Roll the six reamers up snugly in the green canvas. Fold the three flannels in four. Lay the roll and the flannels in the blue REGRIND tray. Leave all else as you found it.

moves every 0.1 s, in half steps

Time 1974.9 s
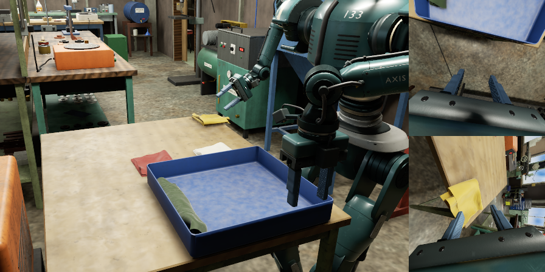C522 R519614623422553467451415479060e582513640 L550596399500600500592500539057e621524385

Re442488500
Re438490497
R500500500e442492496
R502500499e448496495
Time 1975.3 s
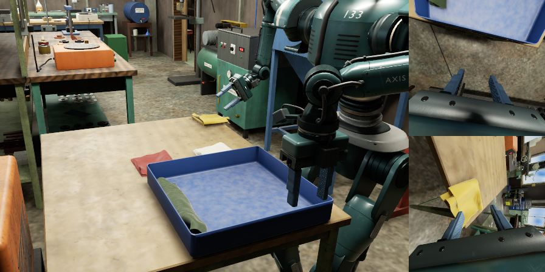C522 R519614623422553467451415479060e569511639 L550596399500600500592500539057e621524385

Re447496493
Re446500491
Re448500490
Re455504491
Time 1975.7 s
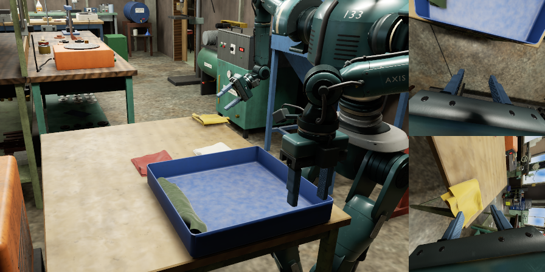C522 R519614623422553467451415479060e558511637 L550596399500600500592500539057e621524385

R501500502e460506491
Re462506490
Re463508489
Re468506489
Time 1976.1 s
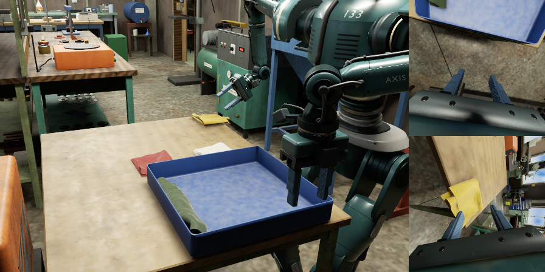C522 R519614623422553467452415479060e550512635 L550596399500600500592500539057e621523385

R502502499e470508490
R503500501500502500500e470508490
R500500500e473508491
R500500500e475508490
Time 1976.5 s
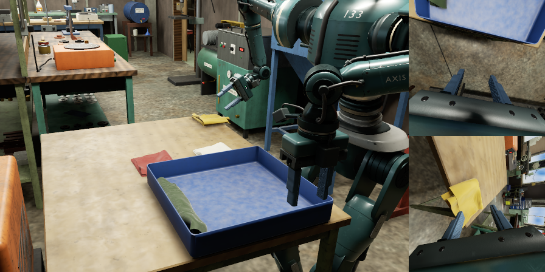C522 R519614623422553467451415479060e544513633 L550596399500600500592500539057e621523385

Re478508491
Re480508492
Re477508489
R501500502e477510489
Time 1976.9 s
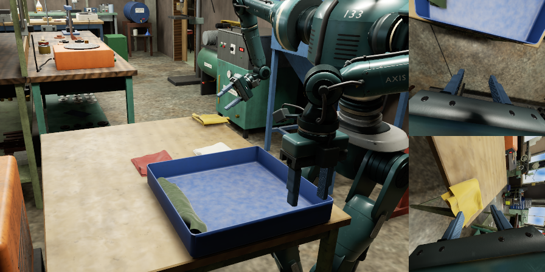C522 R519615623422553467451415479060e539515631 L550596399500600500592500539057e621524385

Re479510490
R501502502
R503504501499500503500
R508508503498500505500
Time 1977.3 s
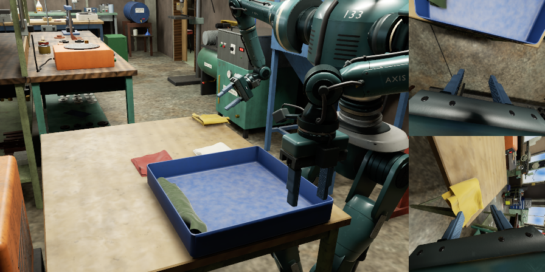C522 R519615623422553467451415479060e537517630 L550596399500600500592500539057e621524385

R516516505496500509500
R521524510496500513500
R523530511495500516500
R521534507495500516500
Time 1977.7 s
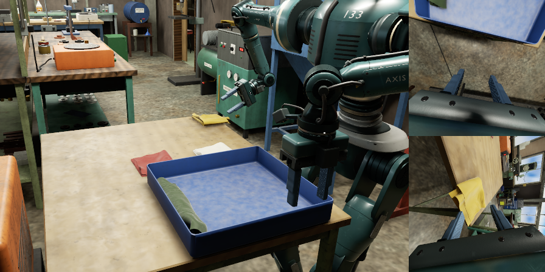C522 R523619625417544465460410482060e540527633 L550596399500600500592500539057e621524385

R517534507493502517500
R512532505494502514500
R508528503495500512500
R503518501497500508500
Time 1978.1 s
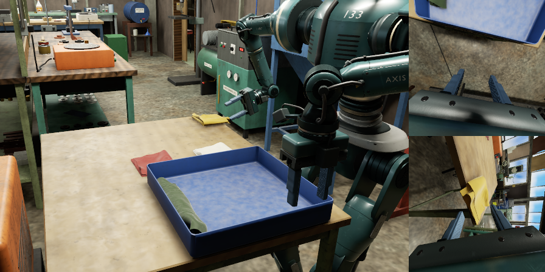C522 R526626626413533463470406487060e545540635 L550596399500600500592500539057e621524385

R502510499
hold
R500500500500500500500
hold
hold
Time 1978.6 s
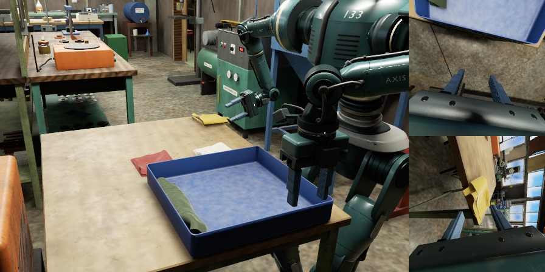C522 R526627626412531463472405488060e546542635 L550596399500600500592500539057e621524385

R500502500499500503486
R498504501
R498508501496500509500
R497510499494500514500
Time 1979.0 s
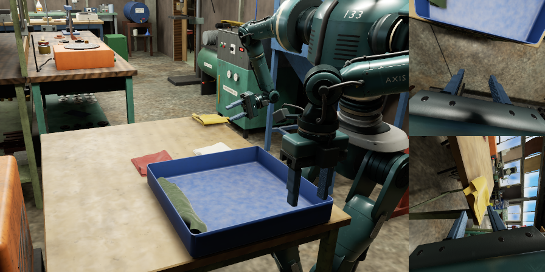C522 R526629627411526462476403490046e547545635 L550596399500600500592500539057e621524385

R494512496493500517500
R487512496493500517500
R483510493495500512500
R480506492496500506500
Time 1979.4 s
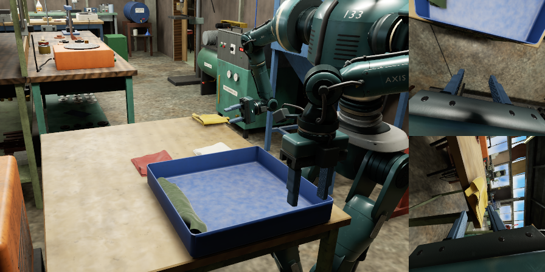C522 R523631626409516461486401494046e550552634 L550596399500600500592500539057e621524385

R480504492
R483504493
R488502495501500502500
hold
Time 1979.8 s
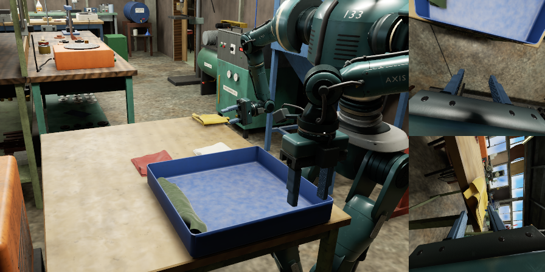C522 R520631624409514461487401494046e550553634 L550596399500600500592500539057e621524385

hold
R500500500
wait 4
R497500499
R495500498
R495500498
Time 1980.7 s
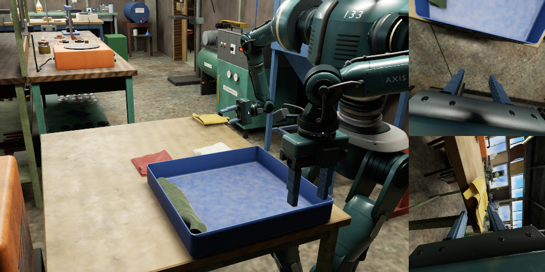C522 R519631624409514461487401494046e550553634 L550596399500600500592500539057e621524385

R494500496
R492500497
R491500496499500498500
R492500497
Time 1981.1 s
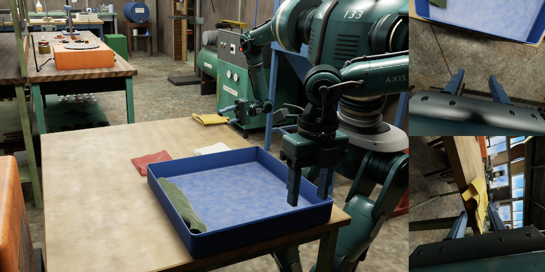C522 R518631623409514461487401494046e549552634 L550596399500600500592500539057e621524385

R494498496
hold
R497500499
hold
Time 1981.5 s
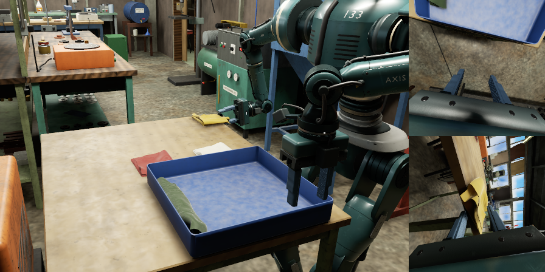C522 R517631623409514461487401495046e549552634 L550596399500600500592500539057e621524385

hold
hold
R500500500498500501497
hold
R500500500500500500497
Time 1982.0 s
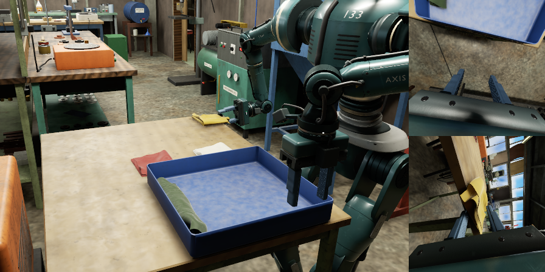C522 R517631623409514461487401495040e549552634 L550596399500600500592500539057e621524385

hold
R500500500500502500497
hold
R500500500500500500497
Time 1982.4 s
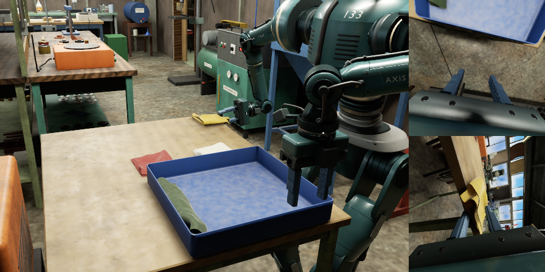C522 R517631623409514462487401495037e549552634 L550596399500600500592500539057e621524385

hold
R500500500500500500497
hold
R500500500500500500497
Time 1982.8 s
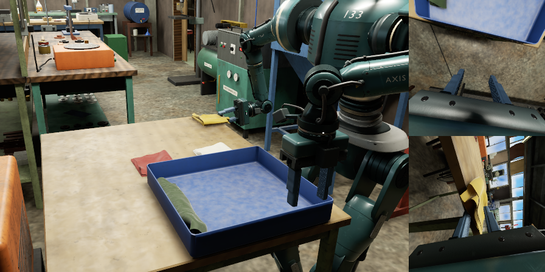C522 R517631623409514462487401495028e549552634 L550596399500600500592500539057e621524385

hold
R500500500500500500497
hold
R500500500500500500497
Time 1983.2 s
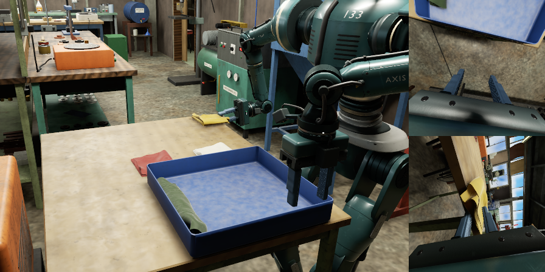C522 R517631623409514462487401495022e549552634 L550596399500600500592500539057e621524385

hold
R500500500500500500497
hold
R500500500500500500497
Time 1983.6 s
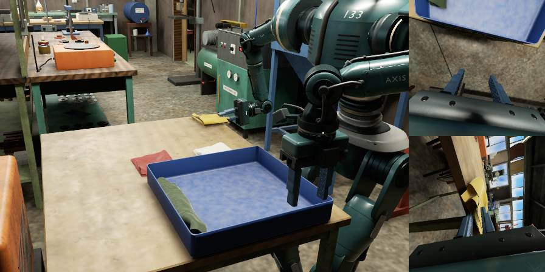C522 R517631623409514462487401495019e549552634 L550596399500600500592500539057e621524385

hold
R500500500500500500497
hold
R500500500500500500497
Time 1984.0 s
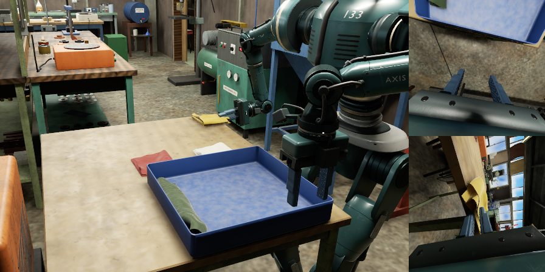C522 R517631623409514462487401495009e549552634 L550596399500600500592500539057e621524385

hold
R500500500500500500497
hold
R500500500500500500497
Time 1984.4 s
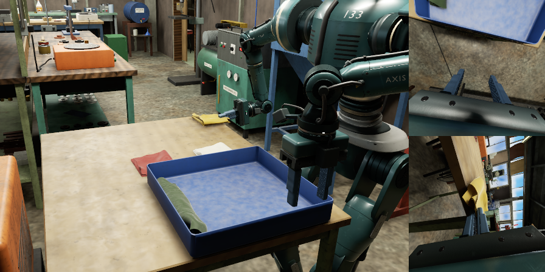C522 R517631623409514462487401495005e549552634 L550596399500600500592500539057e621524385

hold
hold
R500500500500500500507
hold
hold
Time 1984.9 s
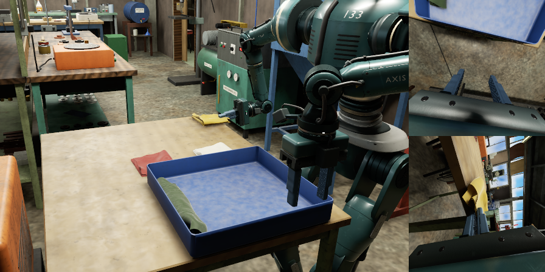C522 R517631623409514462487401495004e549552634 L550596399500600500592500539057e621524385

hold
R500498500
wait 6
R500498500
hold
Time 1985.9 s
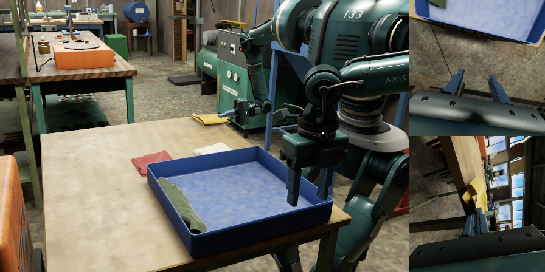C522 R517631623409514462487401495004e549551634 L550596399500600500592500539057e621524385

hold
hold
hold
hold
R500498500
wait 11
R499500498501500502504
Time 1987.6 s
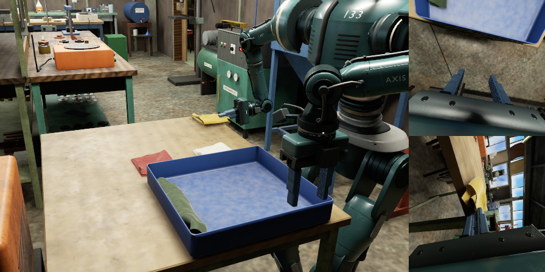C522 R517630623409514462487401495004e549551634 L550596399500600500592500539057e621524385

hold
R500498500500500500500
hold
hold
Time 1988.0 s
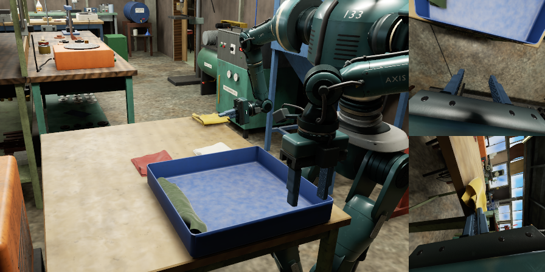C522 R517630623409514462487401495004e549551634 L550596399500600500592500539057e621524385

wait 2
R500498500
R498492501
R497486499499500503500
R497480499
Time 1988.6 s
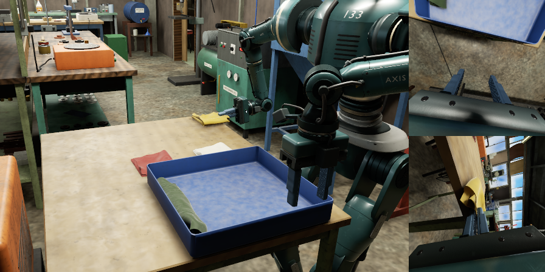C522 R516629623409513462488401495004e548550634 L550596399500600500592500539057e621524385

R497478499499498503500
R495476498498498505500
R494478496
R495480498497500504500
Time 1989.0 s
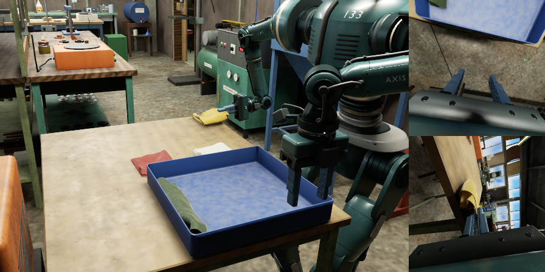C522 R515624622409510461490401496004e547547634 L550596399500600500592500539057e621524385

R495482498499500503500
R497490499499500503500
R498496501
hold
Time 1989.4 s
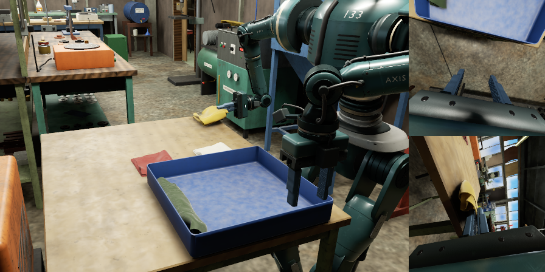C522 R515621622408509461492400497004e546545634 L550596399500600500592500539057e621524385

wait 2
R497496499
R494490496501500497500
R482474491502500495500
R470460486503500492500
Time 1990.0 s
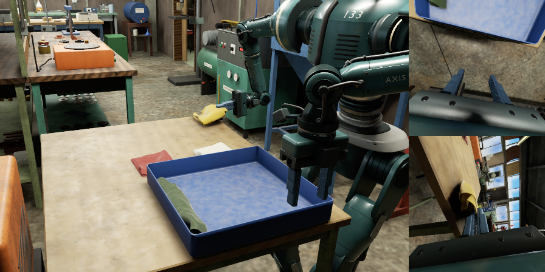C522 R513619621409511461490401496004e545541634 L550596399500600500592500539057e621524385

R460446482506498490500
R451440478505496488500
R442446469504490489500
R438458462503484492500
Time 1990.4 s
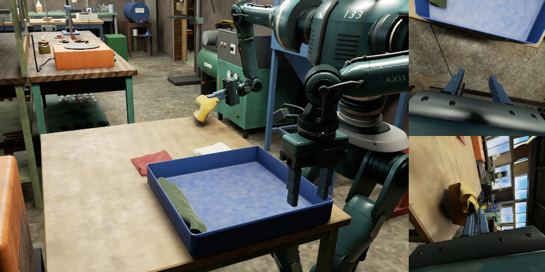C522 R503607616411520459482402492004e539523632 L550596399500600500592500539057e621524385

R436470456504478494500
R432478454503472496500
R430482450501470497500
R430482450503470496500
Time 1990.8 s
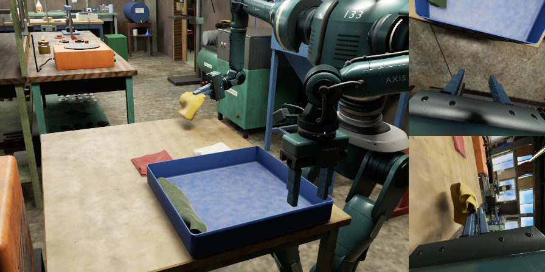C522 R489602605421523443481403487004e537515630 L550596399500600500592500539057e621524385

R434482448503470496500
R439484446504470498500
R451488437502470499500
R462490429501470497500
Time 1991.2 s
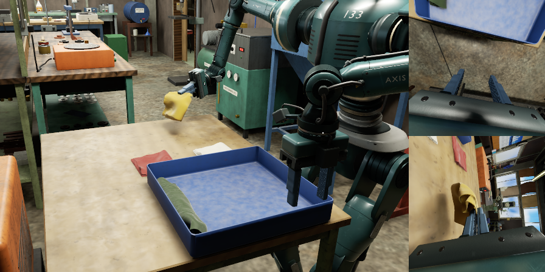C522 R477599595434526429483403481004e536514629 L550596399500600500592500539057e621524385

R473492424503470496500
R481494418504468498500
R484494414502468499500
R485494416502468499500
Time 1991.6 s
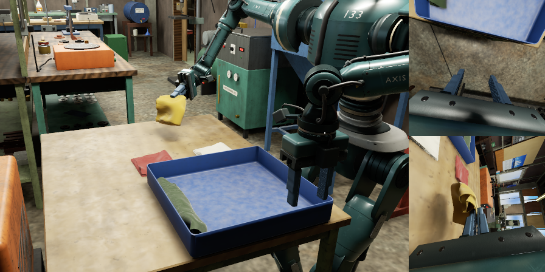C522 R471597575455528415487404475004e536519630 L550596399500600500592500539057e621524385

R486494420504470498500
R488496423504472498500
R494494425502474499500
R498494429502476499500
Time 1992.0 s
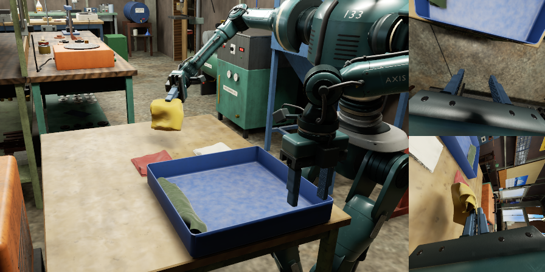C522 R469596558475530408492405471004e537533632 L550596399500600500592500539057e621524385

R504490424504476500500
R514488417506476499500
R524486414506476499500
R529484416504476500500
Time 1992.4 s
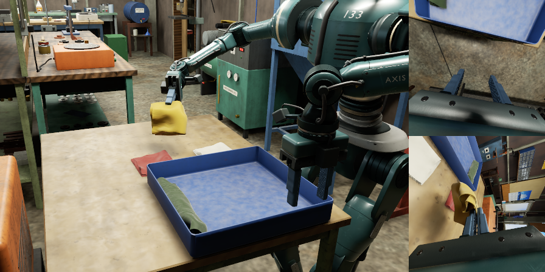C522 R472593542491533406497406467004e537547629 L550596399500600500592500539057e621524385

R531484415505476502500
R531484415505478502500
R531484415504478500500
R530484418506478499500
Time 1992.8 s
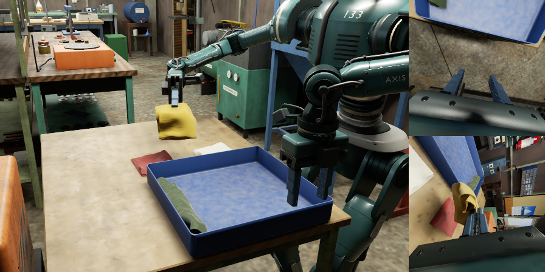C522 R479590524506537407503407463004e531555622 L550596399500600500592500539057e621524385

R530484418506478499500
R532486417505480502500
R534488416505482502500
R537490419507484501500
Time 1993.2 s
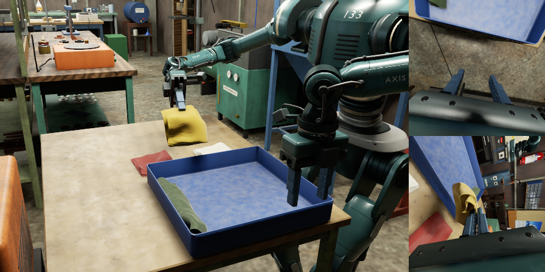C522 R485588508518540410508409460004e523561612 L550596399500600500592500539057e621524385

R540494419508486503500
R542496419508490503500
R542496419508490503500
R542496419508490503500
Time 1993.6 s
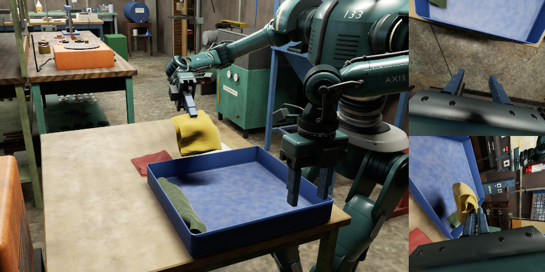C522 R493586491526546415513411456004e516564600 L550596399500600500592500539057e621524385

R542496419508490503500
R544498418508490503500
R542500419506490504500
R539502418506494504500
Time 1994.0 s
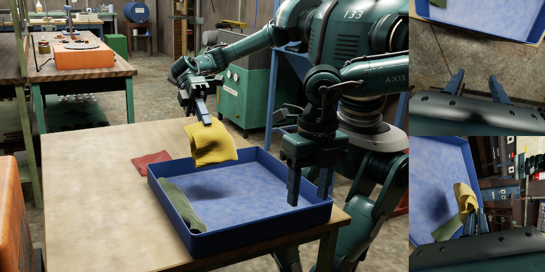C522 R504586471532552421519414452004e510565585 L550596399500600500592500539057e621524385

R539504418506496504500
R541506417506498504500
R540510415505500502500
R537512414505500502500
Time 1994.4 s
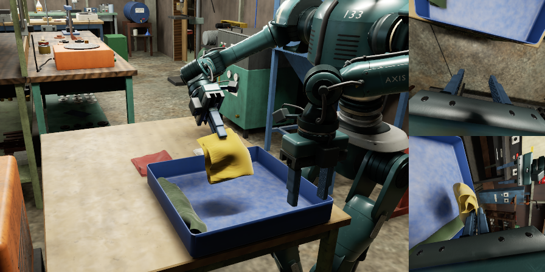C522 R512588453532556424522417449004e507566568 L550596399500600500592500539057e621524385

R536516419506500504500
R534526425506500504500
R530534436506500504500
R526540449
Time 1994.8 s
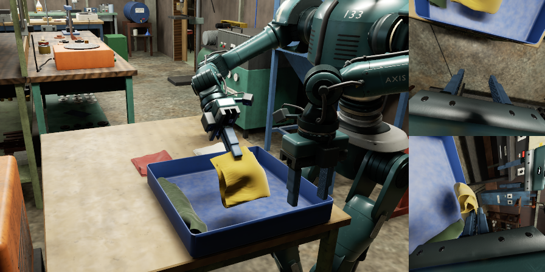C522 R519592438532559426523420445004e509566551 L550596399500600500592500539057e621524385

R518534464504502503500
R509522482
R503508492
hold
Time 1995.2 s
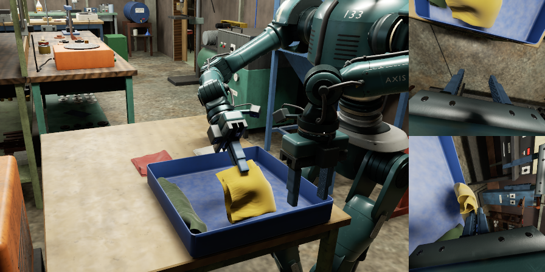C522 R522598432530561427524421443004e511568546 L550596399500600500592500539057e621524385

R500502500
hold
hold
hold
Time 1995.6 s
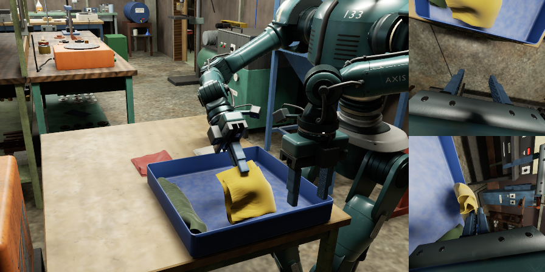C522 R522598432530561427524421443004e511568546 L550596399500600500592500539057e621524385

hold
hold
hold
hold
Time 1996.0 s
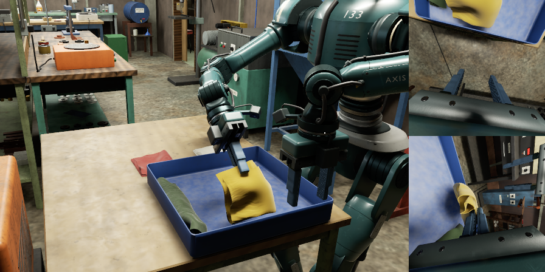C522 R522598432530561427524421443004e511568546 L550596399500600500592500539057e621524385

R499504503
R499510503
R500518504
R501526506
